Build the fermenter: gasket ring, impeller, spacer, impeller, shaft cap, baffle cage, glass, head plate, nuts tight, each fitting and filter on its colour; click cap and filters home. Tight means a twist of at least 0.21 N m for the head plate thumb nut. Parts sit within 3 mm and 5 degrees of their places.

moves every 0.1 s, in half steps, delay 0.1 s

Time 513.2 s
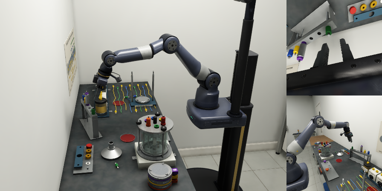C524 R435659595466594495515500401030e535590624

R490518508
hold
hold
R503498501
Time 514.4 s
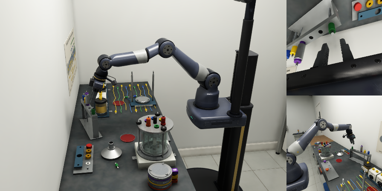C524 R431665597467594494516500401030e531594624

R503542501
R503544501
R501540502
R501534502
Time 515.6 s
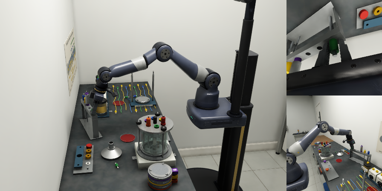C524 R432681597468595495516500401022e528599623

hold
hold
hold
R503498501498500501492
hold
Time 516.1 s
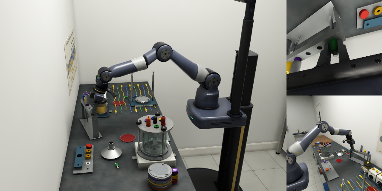C524 R432681597467594495516501401019e528599623

hold
R501480504
R501460504
R503440501500500500500
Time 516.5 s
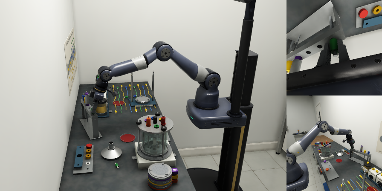C524 R431679597467594495516500401019e529599623

R503430501
R503426501
R503428503
R501426502
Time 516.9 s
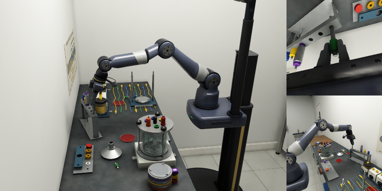C524 R432664597467594495516500401019e531595624

R501426502
R503426501
R506422500
R520416491
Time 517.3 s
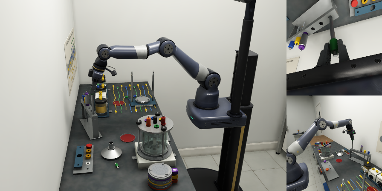C524 R432648597467594495516500401019e532593624

R539414478
R559422462
R574436453500502500500
R583448447
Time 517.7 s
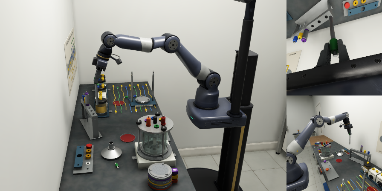C524 R443630589467594495516500401019e541584622

R584456445
R586464444
R588468444
R592470442
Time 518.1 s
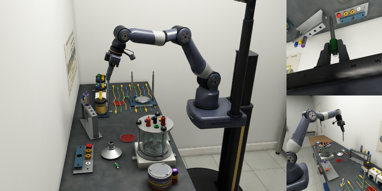C524 R461622576467594496515501401019e555574620

R591474440
R591480440500502500500
R590484443
R592486442
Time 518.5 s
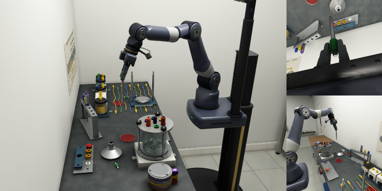C524 R478618564467594496514501401019e564570618

R590490443
R591496440
R589502441
R589512441497502499500
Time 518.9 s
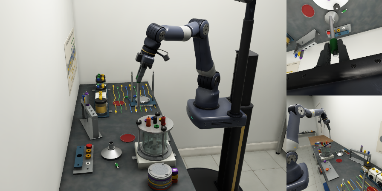C524 R497617551467594497514501401019e574566616

R586524444
R573544453
R558558465
R532556482
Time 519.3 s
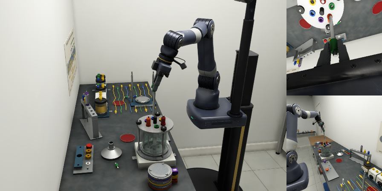C524 R514625539467594496513501401019e580565613

R511542496
R501522502
hold
hold
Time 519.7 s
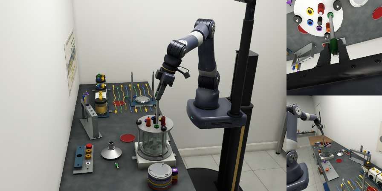C524 R517632537467594496513500401019e581566612

hold
hold
R499498504
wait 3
R498508501
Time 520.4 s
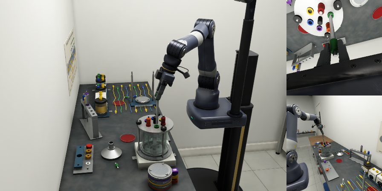C524 R517632538467594496513500401019e581566612

R496520501
R498526501
R501528502
R501546504501502502500
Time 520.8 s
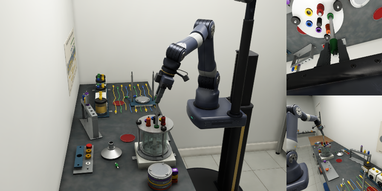C524 R516637537467594496513500401019e580566611

R501562502
R503578501
R503582501
R501580502501498502500
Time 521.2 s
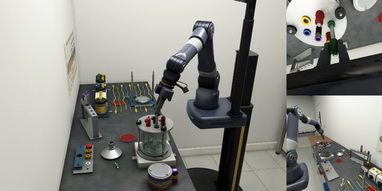C524 R516652537466594497512501401019e579568608

R501570502
R503550503
R503530503
R501512504
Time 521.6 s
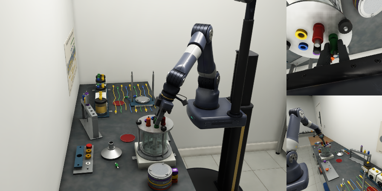C524 R516665537465594497513501401019e577571604

R501502502
hold
hold
R501500502500500500511
hold
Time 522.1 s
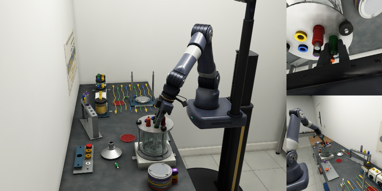C524 R516666537465594497513501401019e577571604

hold
hold
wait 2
R501480502
R501458504500500500506
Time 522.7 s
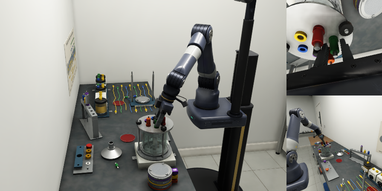C524 R516665537465594497513501401030e577571604

R499430504
R491414512
R465424533499500503500
R440446557
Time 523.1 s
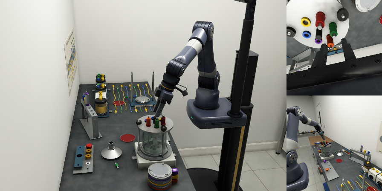C524 R513649540465594496513501401036e579567610

R425468569499500503500
R420476573499500504500
R420482573
R420486575501500504500
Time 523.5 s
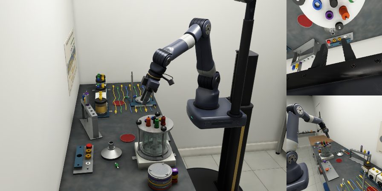C524 R496644555463593496513501401036e575566617

R420488575499498504500
R418490575
R418490575499500504500
R418494575
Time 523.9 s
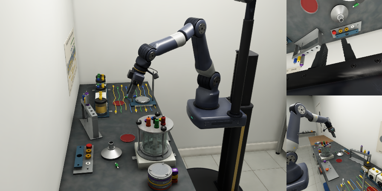C524 R481642569462592495514501401036e571566621

R418494575499500504500
R418496575
R418498575499500504500
R420498575
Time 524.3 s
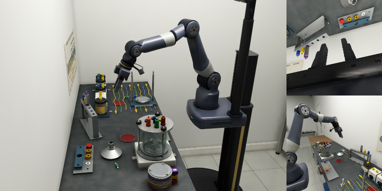C524 R463641585460591494515500401036e562568625

R418500575499498504500
R420500575
R420502575499500504500
R420506573499500504500
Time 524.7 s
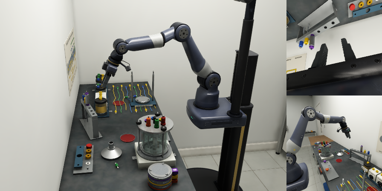C524 R445642601458590493516500401036e552573629

R420510573499500504500
R420512575499500504500
R423518571499500504500
R430526567
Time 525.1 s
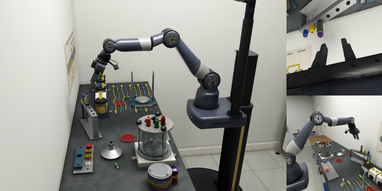C524 R427644617455589493516500401036e539583634

R449530548499498504500
R471526527
R491514510
hold
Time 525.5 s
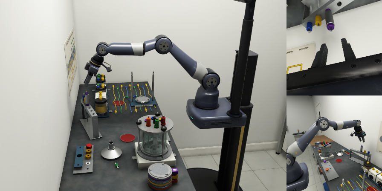C524 R418651626454588492517500401036e530593638

hold
R503498501
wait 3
R504498501
hold
hold
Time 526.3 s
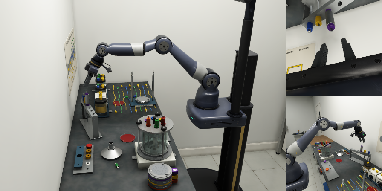C524 R418651626454588492517500401036e530593638

hold
R502512499500502500500
R500528500
R501540502
R501544502
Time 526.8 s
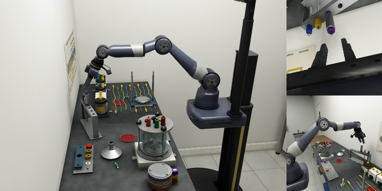C524 R418656626454588493516500401036e529594638

R503544501
R503540501
R503538501
R501536502
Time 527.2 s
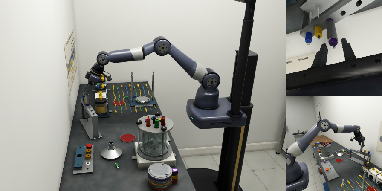C524 R418665626454588493516500401036e528595638

R503534501
R503528501
R503514501
hold
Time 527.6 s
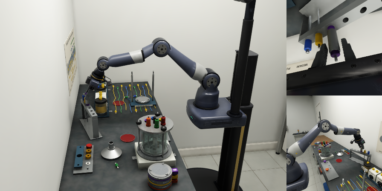C524 R418672626454588493516500401036e527597638

R503498501
R503498501500500500493
hold
R500498500500500500493
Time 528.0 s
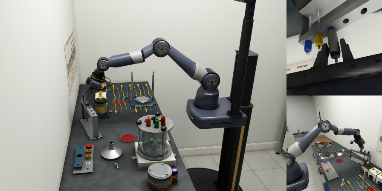C524 R418672626454588493516500401029e527597638

hold
R503498501500500500493
hold
hold
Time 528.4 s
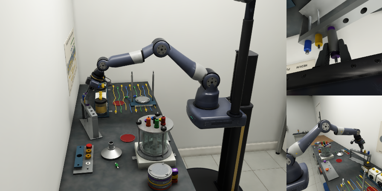C524 R418672626454588493516500401023e527597638

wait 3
R503480501
R503460501
R503438501
R509428497
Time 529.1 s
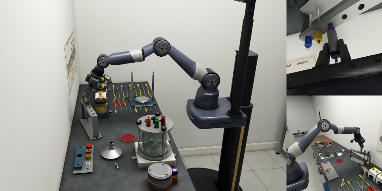C524 R418667626454588493516500401023e528596638

R534428475
R559442452
R575456437500502500500
R581466435500502500500
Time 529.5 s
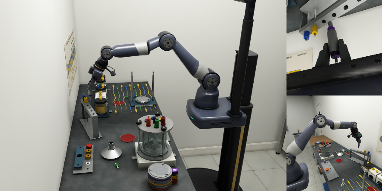C524 R426653618453588493516500401023e535587636

R583474435
R584476432
R584480432
R585482434
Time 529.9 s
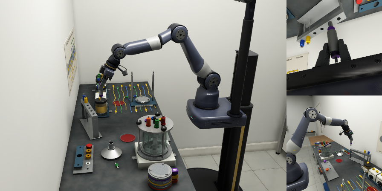C524 R444648603453588494515501401023e549575631

R585482434
R583484435498502501500
R584486432
R584486432500500500500
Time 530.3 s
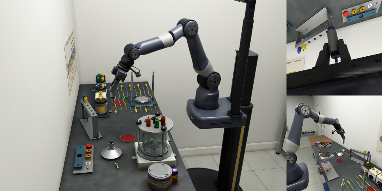C524 R461645589453588494514500401023e561568628

R585488434
R585490434500500500500
R585490434
R584492432
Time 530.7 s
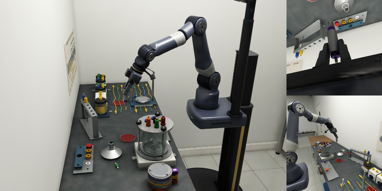C524 R479642573452588494514501401023e572564625

R582496433
R583498435
R580504438
R573512442500502500500
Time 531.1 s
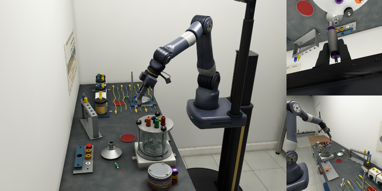C524 R497642558452588494514501401023e579563622

R547524464
R517530488
R501520502
R499506503
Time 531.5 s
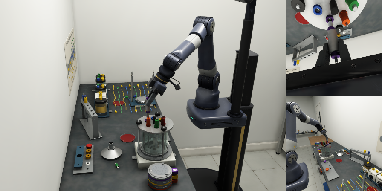C524 R505647552452588495513502401023e581563618

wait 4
R501498504
R499498504
hold
hold
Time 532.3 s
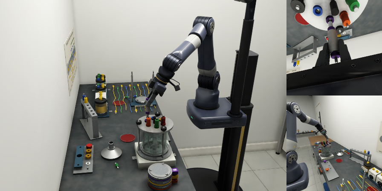C524 R505648552452588495513501401023e581564618

hold
R501502502499500503500
R501504502498498505500
R503504501499498504500
R503504503499500504500
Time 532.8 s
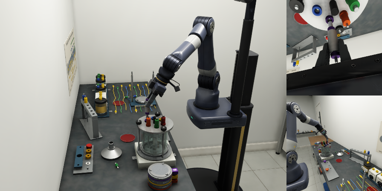C524 R505648552451587494513501401023e581564618

R501502502
hold
hold
hold
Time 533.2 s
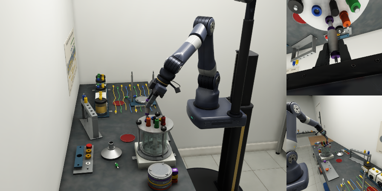C524 R505649552449586494513501401023e581563618

R501498502501500497500
R501498502501500496500
R499498504501500496500
hold
R501498502499500498500
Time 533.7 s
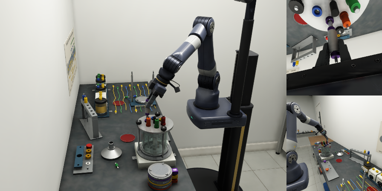C524 R505649552451587495513501401023e581564617

R501498502
hold
hold
R499506504
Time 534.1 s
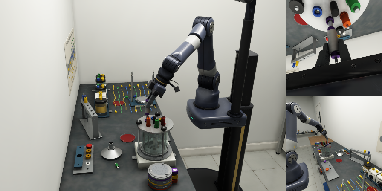C524 R505649552452587494513501401023e581564617

R499516504
R499524503
R501526502
R501524502
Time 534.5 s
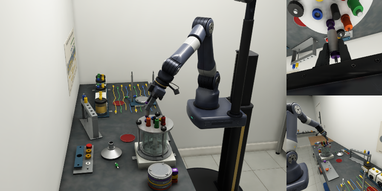C524 R504653552452588494513501401023e580564616

R501520504
R501510504
hold
hold
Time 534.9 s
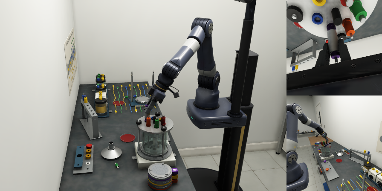C524 R504657552452587494513501401023e579565615

R501502502502500499511
hold
hold
hold
hold
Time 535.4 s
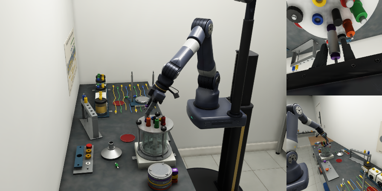C524 R505657552452588495513502401034e578565614

hold
R501480504
R501458504
R501430504
